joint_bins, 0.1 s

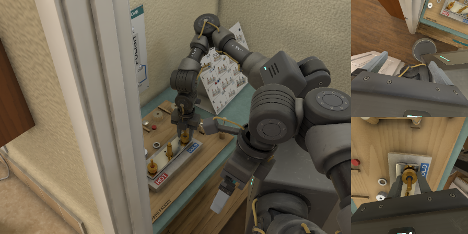R joints 102 46 -120 131 -68 -8 -90, 391 -302 87, 1 0 -100, -99 15 -1, 38. L joints 14 143 67 131 -70 78 160, 196 244 553, 21 2 -98, -36 -93 -10, 110. Torso joints 754. Base. Camera 217 658 1129, 16 -70 -69, -98 -21 0

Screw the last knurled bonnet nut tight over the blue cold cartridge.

128 128 128 128 127 128 167 66 128 128 128 128 128 128 128 255 128 128 128 128
